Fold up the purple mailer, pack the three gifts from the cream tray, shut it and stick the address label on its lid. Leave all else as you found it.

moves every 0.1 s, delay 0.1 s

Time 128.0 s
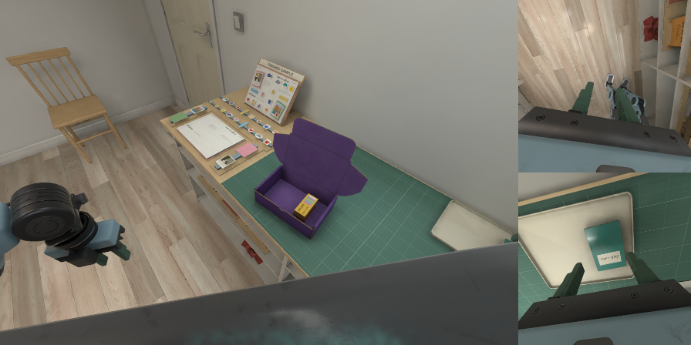C548 R689643304500600500568500427079e645550253 L414628293501600500597499523040e359564239

R499503500
hold
hold
hold
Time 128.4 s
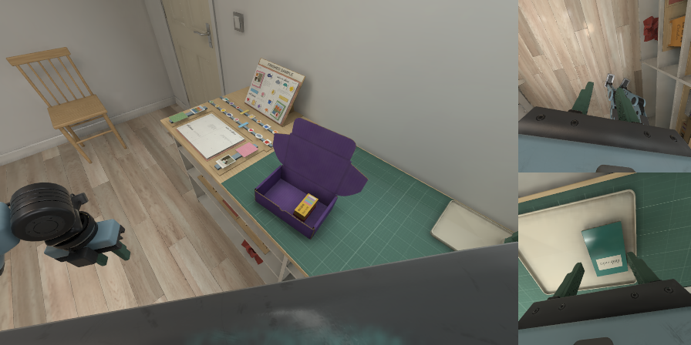C548 R689646304500600500568500427079e644552255 L414628293501600500597499523040e360564239

R501513500500500500509
R502525500
R502526500
R501520500
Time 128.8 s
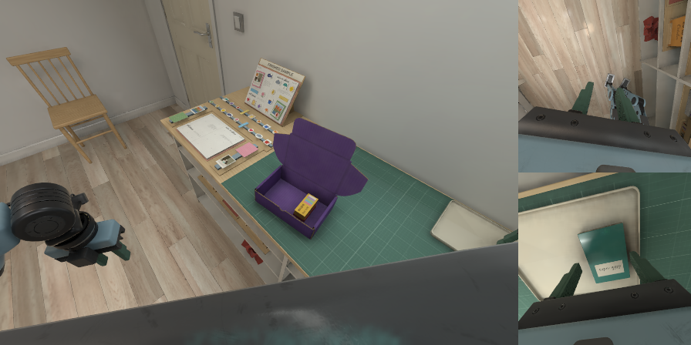C548 R689653304500600500568500427088e643555259 L414628293501600500597499523040e360564239

R500511499
R500504500
hold
hold
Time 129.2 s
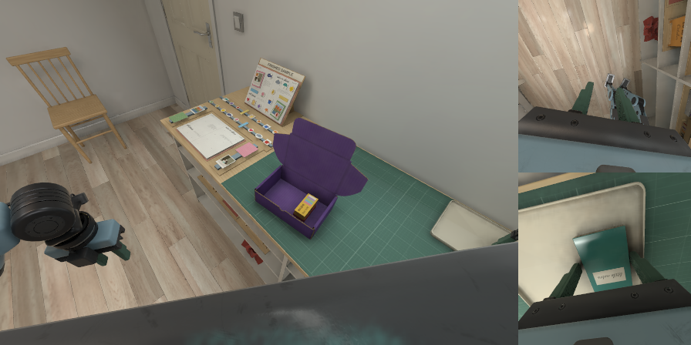C548 R690657304500600500568500427088e642558262 L414628293501600500597499523040e360564239

R500500500500500500460
R500500500500500500460
R500500500500500500460
R500500500500500500490
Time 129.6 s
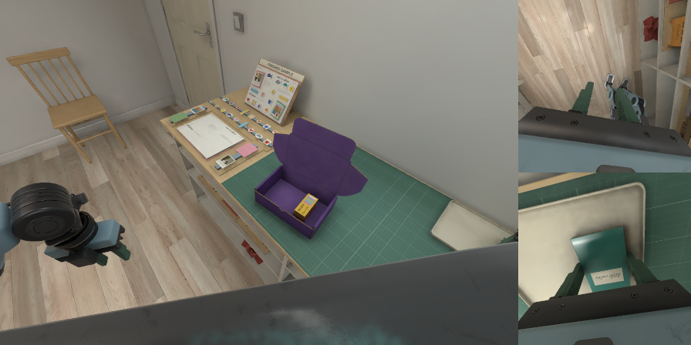C548 R690657304500600500568500427074e642558262 L414628293501600500597499523040e360564239

R500500500500500500490
R500500500500500500490
R500496500
R499480500
R497462500500499501500
R485451501
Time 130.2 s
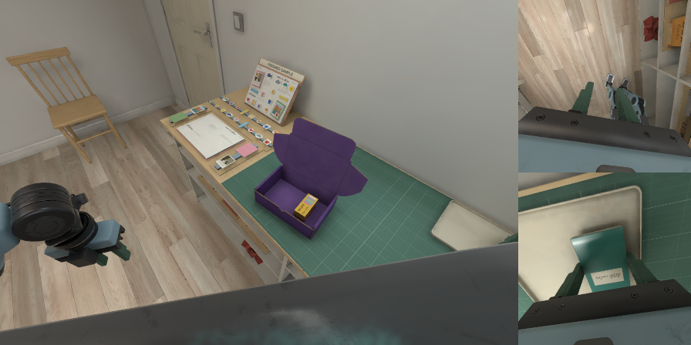C548 R689651304500600500568499427074e642556260 L414628293501600500597499523040e359564239

R471449502500499500500
R455465504
R441486506500499500500e502491475
R431497507500498501500e501497485
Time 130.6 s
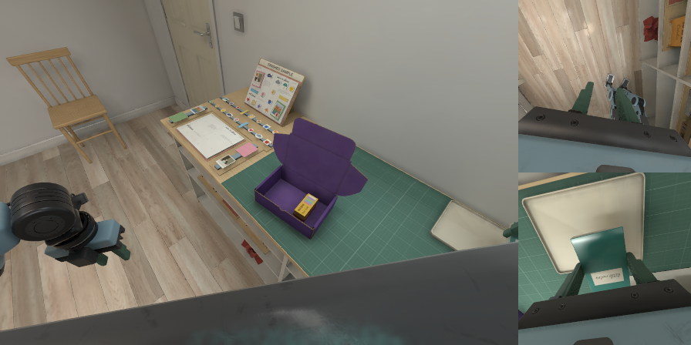C548 R674634306501600500569499428074e646545244 L414628294501600500597499523040e360564240

R427499507500498501500
R427499506499498501500
R426499506499498501500
R426499507499498501500
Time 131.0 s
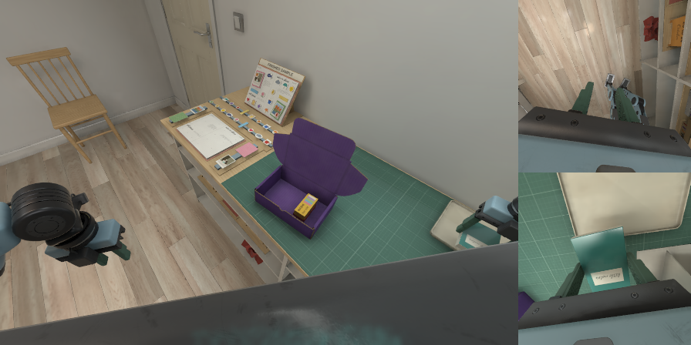C548 R643633309501600500571499430074e646544240 L414629294501600500597499523040e360564239

R427499507500498501500
R428499506
R428499507500498501500
R428499507499498500500
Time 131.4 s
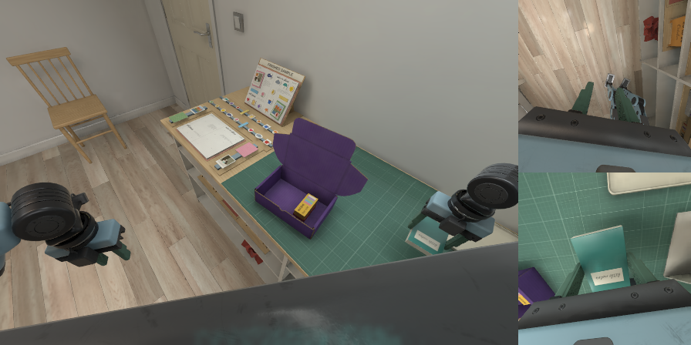C548 R607633313500600501573500432074e645548253 L414629294501600500597499523040e360564239

R429499507499498500500
R430499511e480518554
R431498517500499500500
R437497530
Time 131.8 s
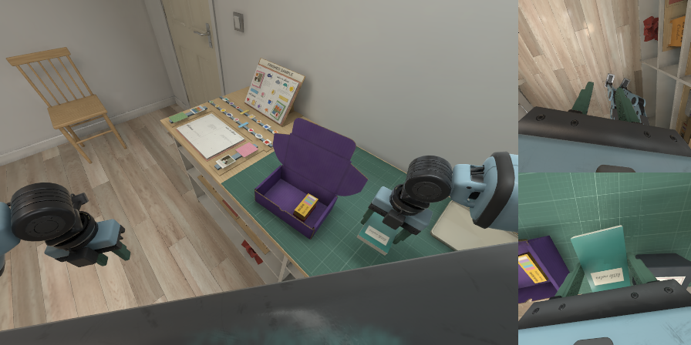C548 R579633317500600500575500433074e639554269 L414628293501600500597499523040e360564239

R442498540500499500500
R445498547
R447498549e449508548
R447498550501499500500e445504543
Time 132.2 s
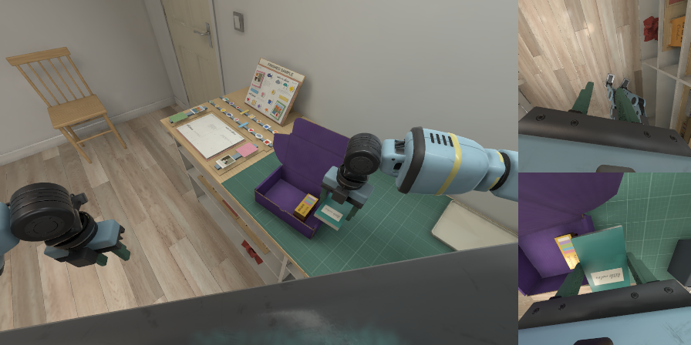C548 R550632337500600499575499434074e615562300 L414628293501600500597499523040e360564239

R447498551e442504538
R449507548e440508531
R454519545e440512523
R468535532e453518512
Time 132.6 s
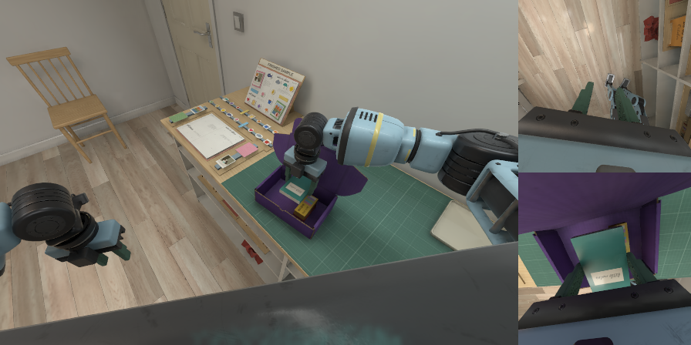C548 R530635356501600499576499435074e595564312 L414629294501600500597499523040e360564239

R486550514e472524502
R499550504e486524496
R502538502e491518495
R502523501501499501500
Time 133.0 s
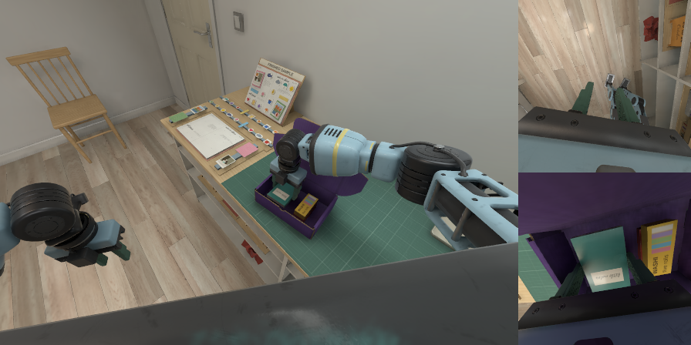C548 R524653362500600499576499435074e579573314 L414628293501600500597499523040e359564239

hold
R502501500
hold
hold
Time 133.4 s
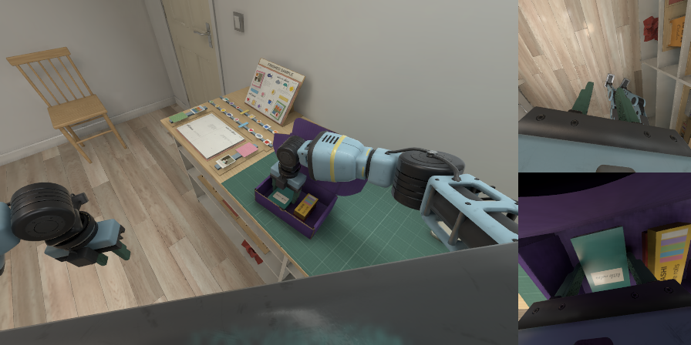C548 R524658362500600500576500435074e579576314 L414628294501600500597499523040e360564239

hold
R500500500500501500516
hold
hold
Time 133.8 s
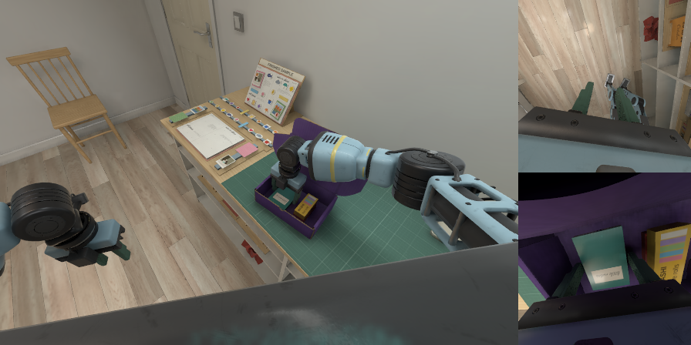C548 R524658362500600500576500435090e579576314 L414629294501600500597499523040e360564239

hold
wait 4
R500495500
R500479500
R500463500
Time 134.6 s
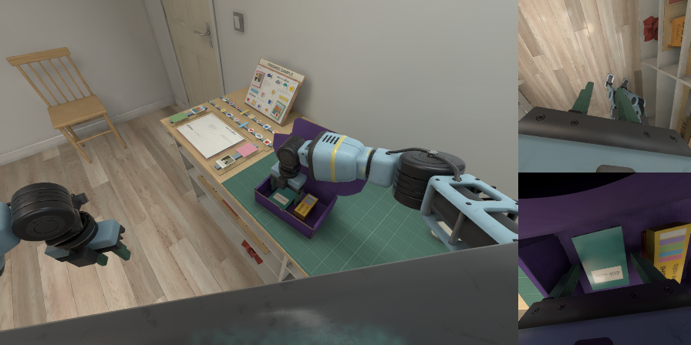C548 R524657362500600500576500435090e579576314 L414629293501600500597499523040e360564239

R500453499
R504451495499498499500e514474503
R513459485499492499500
R522472473500486500500
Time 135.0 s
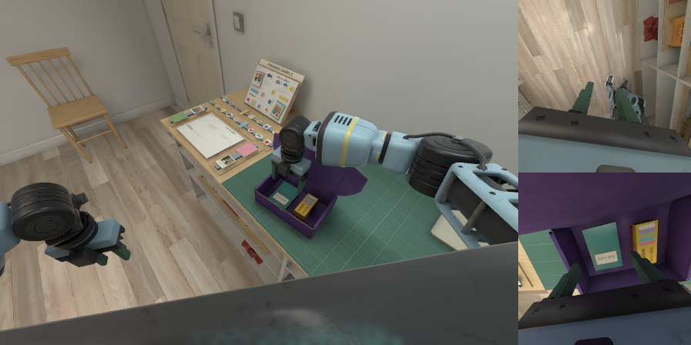C548 R525635361500600500578500437090e588564315 L414629294501600500597499523040e360564239

R532486461500480500500
R539494455499477500500
R541498452499476500500e549492473
R540499451499475500500
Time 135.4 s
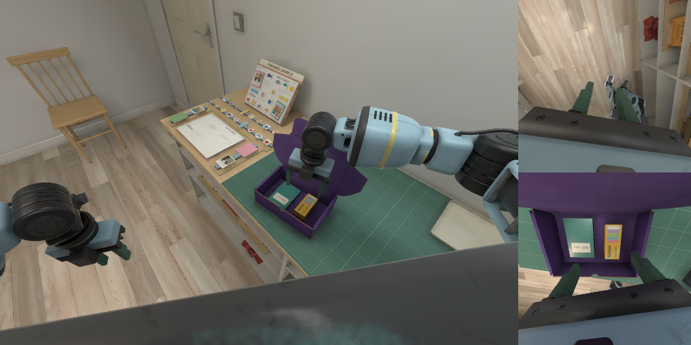C548 R540629344500600501593501463090e609561305 L414629294501600500597499523040e359564239

R539499452499475500500
R537499455499477500500
R532500460499480500500
R525500469499484499500
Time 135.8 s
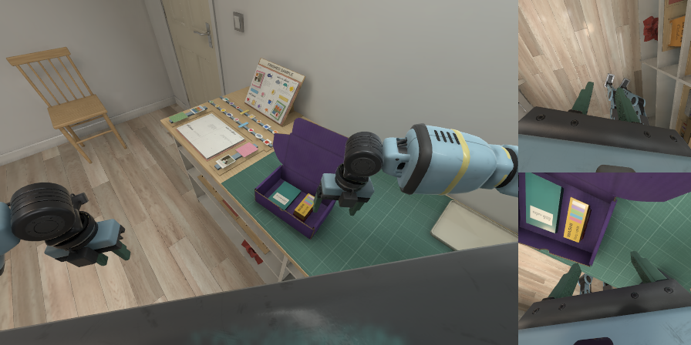C548 R555628326500600501600501494090e623559293 L414628294501600500597499523040e360564239

R513500484499491499500
hold
hold
hold
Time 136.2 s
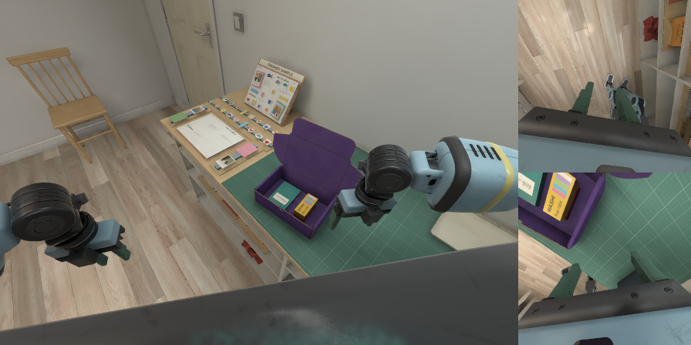C548 R561628318500600500600500509090e630557286 L414629294501600500597499523040e360564239

B500501499
B501503495
B503506489
B504510481
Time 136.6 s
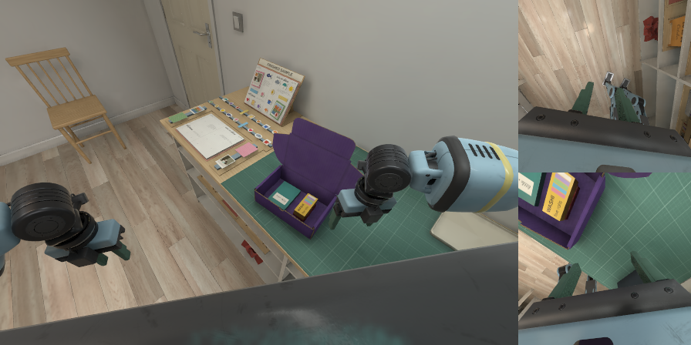C548 R561628318500600500600500509090e629557286 L414628294501600500597499523040e359564239

B506515474
B508519467
B509522461
B510525455
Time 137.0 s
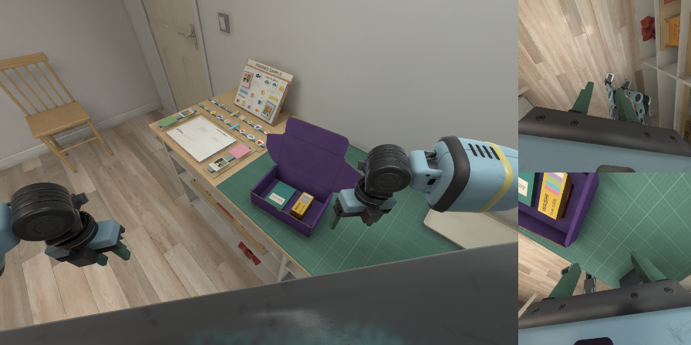C548 R561628318500600500600500509090e629557284 L414628294501600500597499523040e358564242

R500500500 B512527450
B513530446
B514532442
B515534438
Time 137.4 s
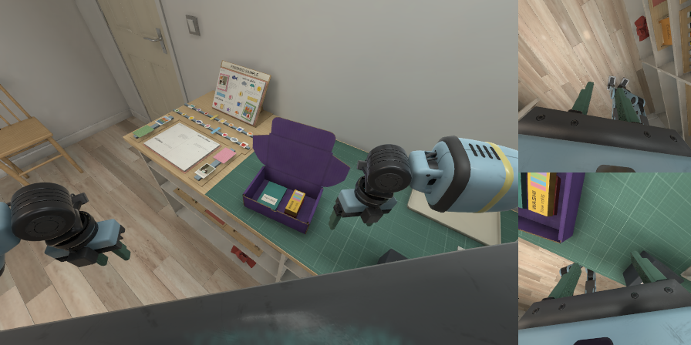C548 R561628318500600500600500509090e629557286 L414628294501600500597499523040e359564239

B516535436
B516536434
B516537433
B516537433
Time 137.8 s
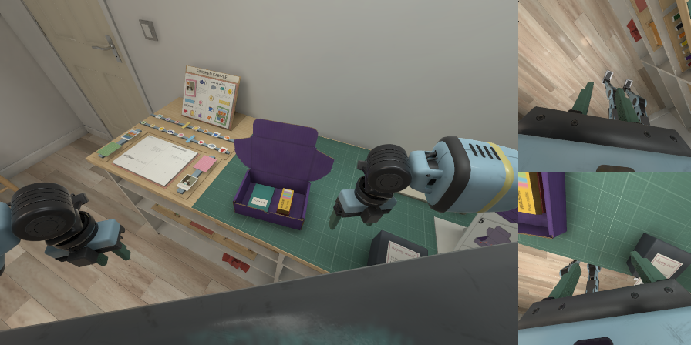C548 R561628318500600500600500509090e629557283 L414629294501600500597499523040e358564244

B516536434
B516535436
B515534438
B514533441
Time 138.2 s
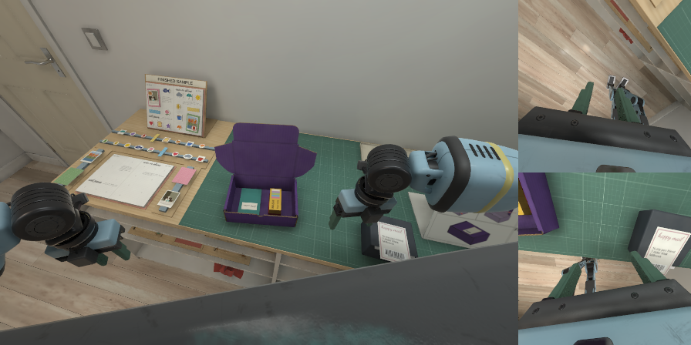C548 R561628318500600500600500509090e630557286 L414629294501600500597499523040e360564240

B513531444
B512528449
B511525454
B510522460
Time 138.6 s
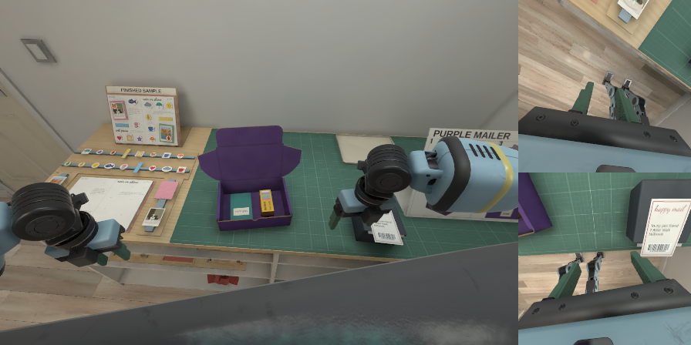C548 R561628318500600500600500509090e630557286 L414629294501600500597499523040e360564240

B508519466
B506515472
B504512479
B503508486
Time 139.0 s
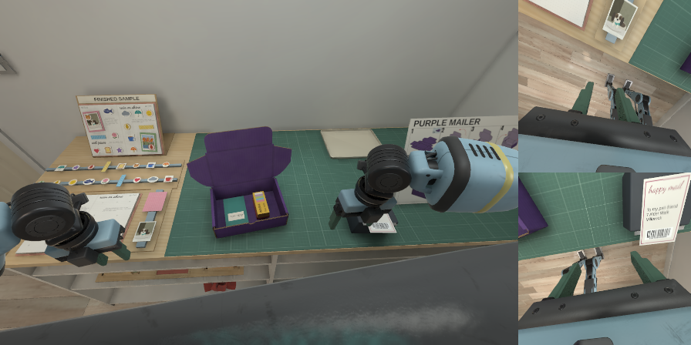C548 R561628318501600500600500509090e630557286 L414629293501600500597499523040e360564239

B502504493
hold
hold
hold
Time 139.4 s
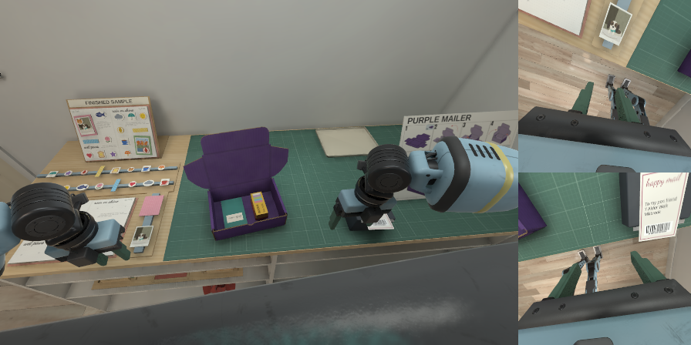C548 R561628318500600500600500509090e630557286 L414629293501600500597499523040e360564239

hold
hold
hold
hold
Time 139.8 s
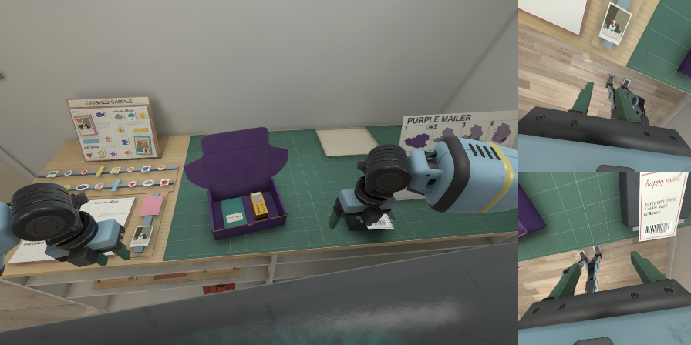C548 R561628318500600500600500509090e630557286 L414629294501600500597499523040e360564239

R490495516504489506460 L511492516502510498500
R479490534507478512460 L522484533504521496500
R474487544509472516460 L529480543506527495500
R471485547510469518467 L532478547507530494500
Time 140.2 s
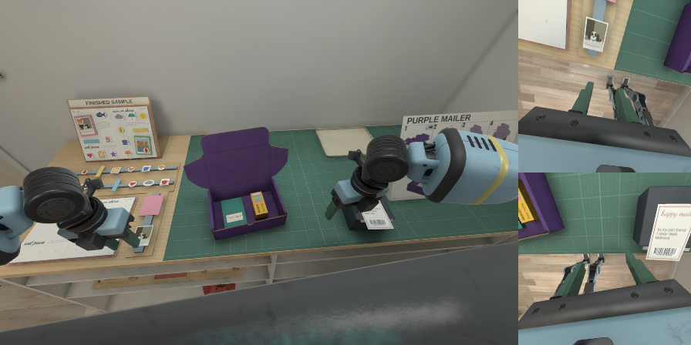C548 R554624330484599506592512537059e628557288 L422623306507600505600493497040e363565249

R471483547511467518500 L534476548507532494500
R470483547511467518500 L533476548506532494500
R471483546511468518500e481505520 L532477547506531494500
R472483545511469518500e476511521 L531478546507530494500
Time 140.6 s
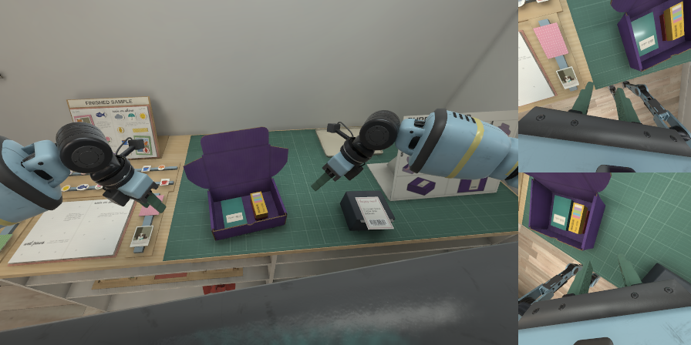C548 R541617350455589505558524578041e622559295 L436613327519598507586487450040e374565267

R475485542511470517500e470524521 L525481543507530494500
R480489539510470517500e463533521 L518485541507530494500
R486495533509472515500e460528521 L510492535506527494500
R491497528509476513500 L501495529506524495500
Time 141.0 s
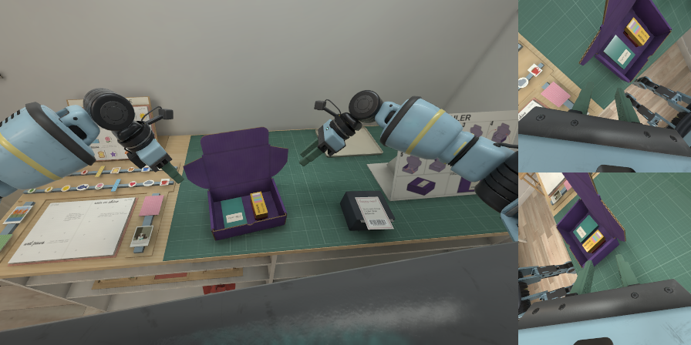C548 R533613366436577494517522596041e610568302 L444607343530595505558486420040e382564277

R493497525508479512500 L496498524506521496500
R495500520507482510500 L495501518505518496500
R496500517506486507500 L496501516504515497500
R498500513504490505500 L497500512503511498500
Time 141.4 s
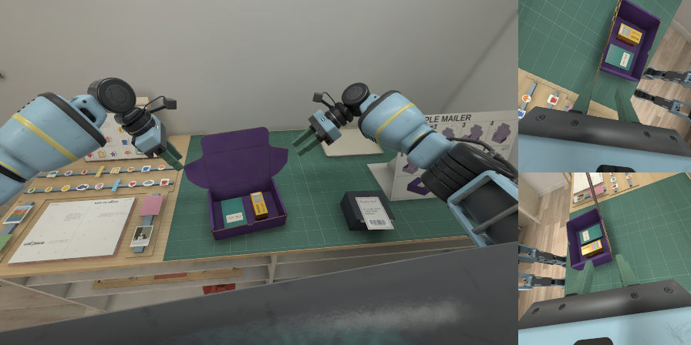C548 R530612376427565479482511598041e588571313 L443606354538593501528490405040e391564283

R499500507502494503500 L499500506
hold
hold
L500499500500500500500
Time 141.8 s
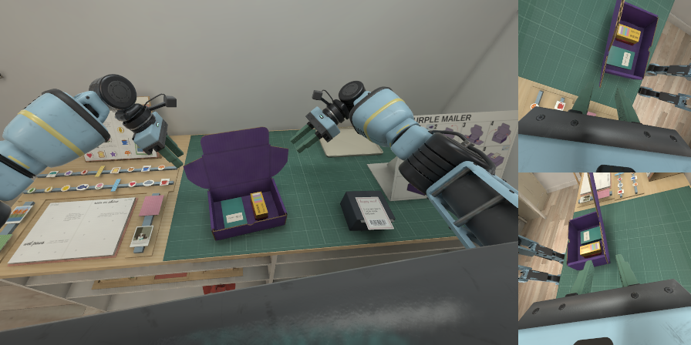C548 R529612377427563476476509597041e582569315 L443606355539592501524491403040e392564284

L499500500
hold
hold
R497501497500501500500 L500501502500499500500
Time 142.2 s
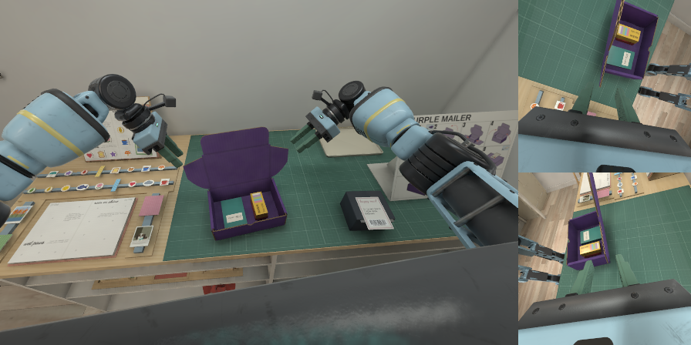C548 R529612377427564476476509597041e582569315 L442606355539592501524491403040e392563284

R494502495499501500500 L500504504499498500500
R489507495499501500500 L504511503
R485512495 L507518502e504504502
R483515495 L509521501
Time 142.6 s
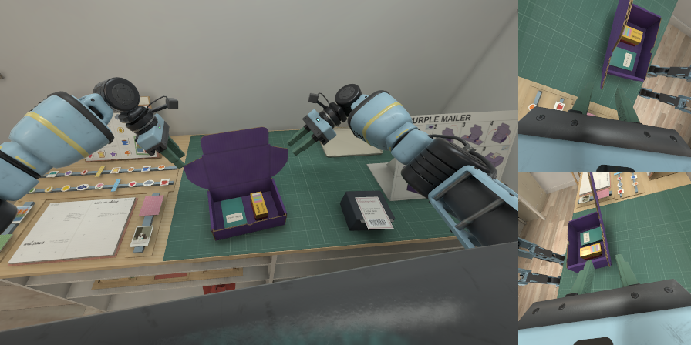C548 R526615376426564477478510597041e584571314 L443609357539592501525490404040e393564285

R484514495 L508519500
R486511496 L507517499
R489509497 L505513500
R494504498 L503507500
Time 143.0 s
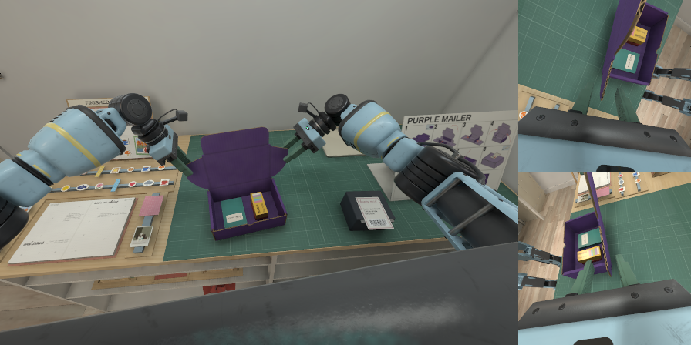C548 R519621373426564477478510597041e581575313 L447618356539592501525490404040e395568285

R499502499 L501503500
hold
hold
R500500500500500500460 L500500500500500500460
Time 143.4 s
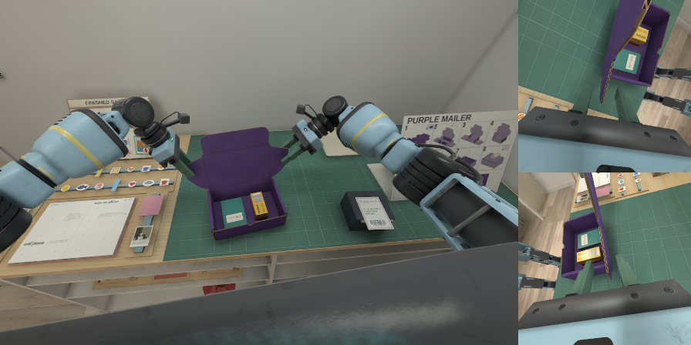C548 R518621373426564477478510597041e581576313 L447618356539592501525490404040e395568285

hold
hold
hold
hold
